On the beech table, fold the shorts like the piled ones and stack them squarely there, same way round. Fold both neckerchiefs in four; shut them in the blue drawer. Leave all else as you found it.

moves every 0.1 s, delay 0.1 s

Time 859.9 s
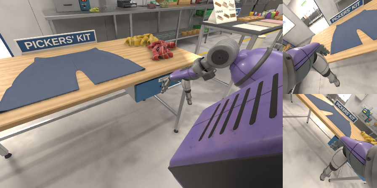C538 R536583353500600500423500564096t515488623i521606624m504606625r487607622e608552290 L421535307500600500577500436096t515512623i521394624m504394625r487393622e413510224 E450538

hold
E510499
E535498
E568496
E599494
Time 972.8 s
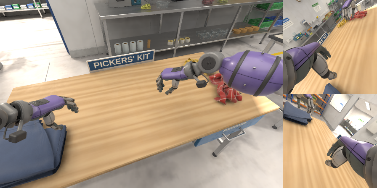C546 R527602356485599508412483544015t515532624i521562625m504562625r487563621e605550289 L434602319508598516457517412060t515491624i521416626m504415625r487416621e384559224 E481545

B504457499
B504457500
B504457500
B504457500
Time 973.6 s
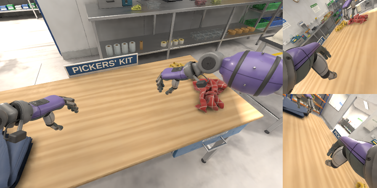C546 R527602356485599508412483544015t515532624i521562625m504562625r487563621e604550289 L433602319508598516457517411060t515491624i521416626m504415625r487416621e383559223 E481545

B504457500
B504458500
B504458500
B503459500
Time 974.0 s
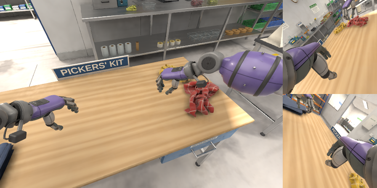C546 R527602356485599508412483544015t515532624i521562625m504562625r487563621e604550289 L433602319508598516457517411060t515491624i521416626m504415625r487416621e383559223 E481545

B503459500
B503459500
B504459500
B504461500
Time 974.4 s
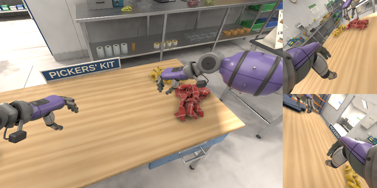C546 R527602356485599508412483544015t515532624i521562625m504562625r487563621e604550289 L433602319508598516457517412060t515491624i521416626m504415625r487416621e383559224 E481545

B504461501
B503462501
B503461500
B503463499
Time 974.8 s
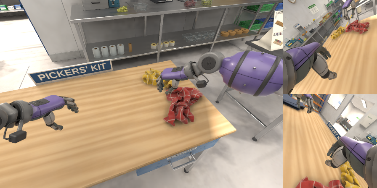C546 R527602356485599508412483544015t515532624i521562625m504562625r487563621e605550289 L433602319508598516457517412060t515491624i521416626m504415625r487416621e384559224 E481545

B503462500
B503464500
B503465500
B503465500
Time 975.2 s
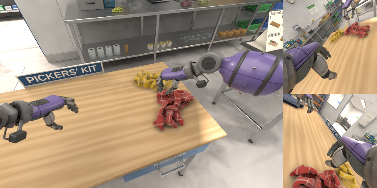C546 R527602356485599508412483544015t515532624i521562625m504562625r487563621e605550289 L433602319508598516457517411060t515491624i521416626m504415625r487416621e384559223 E481545

B503465500
B503467500
B503469500
B503469500
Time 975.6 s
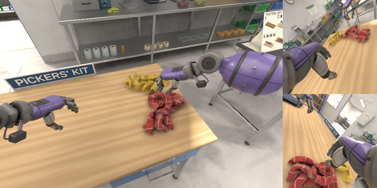C546 R527602356485599508412483544015t515532624i521562625m504562625r487563621e604550289 L433602319508598516457517411060t515491624i521416626m504415625r487416621e383559223 E481545

B502470500
B502471500
B502472500
B503473500
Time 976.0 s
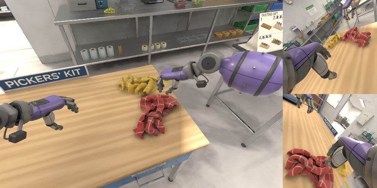C546 R527602356485599508412483544015t515532624i521562625m504562625r487563621e605550290 L433602319508598516457517412060t515491624i521416626m504415625r487416621e384559224 E481545

B503474500
B502476500
B502477500
B502478500
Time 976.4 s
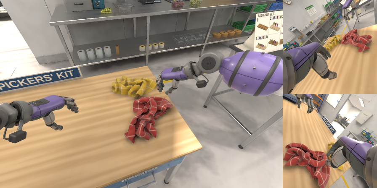C546 R527602356485599508412483544015t515532624i521562625m504562625r487563621e605550289 L433602319508598516457517411060t515491624i521416626m504415625r487416621e384559224 E481545

B502480500
B501481500
B501482500
B501483500
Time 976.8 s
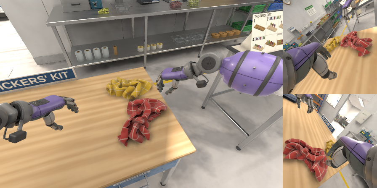C546 R527602356485599508412483544015t515532624i521562625m504562625r487563621e606550290 L433602319508598516457517411060t515491624i521416626m504415625r487416621e384559224 E481545

B502484500
B502486500
B501488500
B501489500
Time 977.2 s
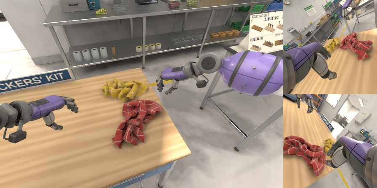C546 R527602356485599508412483544015t515532624i521562625m504562625r487563621e606550290 L433602319508598516457517411060t515491624i521416626m504415625r487416621e385559224 E481545

B501490500
B500492500
B500493500
B500494500
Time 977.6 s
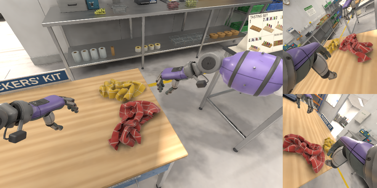C546 R527602356485599508412483544015t515532624i521562625m504562625r487563621e606550290 L433602319508598516457517411060t515491624i521416626m504415625r487416621e385559224 E481545

B501496500
B501497500
hold
hold
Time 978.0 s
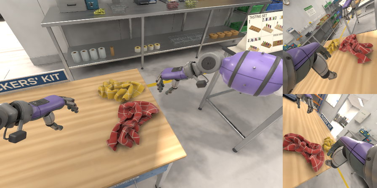C546 R527602356485599508412483544015t515532624i521562625m504562625r487563621e606550290 L433602319508598516457517411060t515491624i521416626m504415625r487416621e385559224 E481545

hold
E501500
E513506
E535517
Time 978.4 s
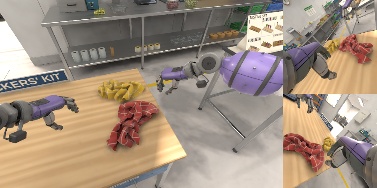C546 R527602356485599508412483544015t515532624i521562625m504562625r487563621e607550290 L434602320508598516457517412060t515491624i521416626m504415625r487416621e385559225 E481545

E554527
E556528
E540520
hold
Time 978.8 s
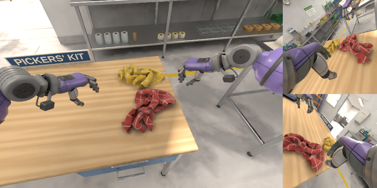C551 R552600350487599511422483561015t515532624i521562625m504562625r487563621e617548270 L453600332511598514440517422060t515491624i521416626m504415625r487416621e387557249 E492551

hold
hold
hold
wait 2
R497500496500502500500t500496500i500504500m500504500r500504500
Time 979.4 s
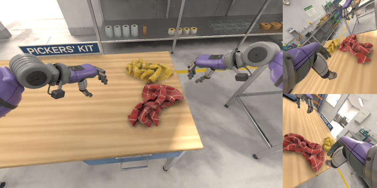C553 R557600348487599511425483564015t515532624i521562625m504562625r487563621e618547264 L458600335511598513437517425060t515491624i521416626m504415625r487416621e388557254 E495552

R494501492499504500500t500490500i500510500m500510500r500510500
R491501488499506499500t500486500i500514500m500513500r500511500
R488502485499507499500m500510500r500510500
R484504481498509499500
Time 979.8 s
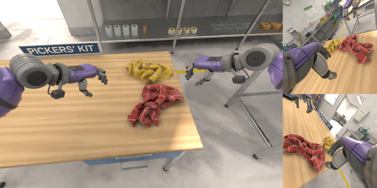C553 R555600345488599511429484568033t515523624i521571625m504571625r487571621e619547263 L458600335511598513437517425060t515491624i521416626m504415625r487416621e388557254 E495552

R481507478497511499500t500498500
R480509478498512499500
R480510479498513499500
R480512480498512499500
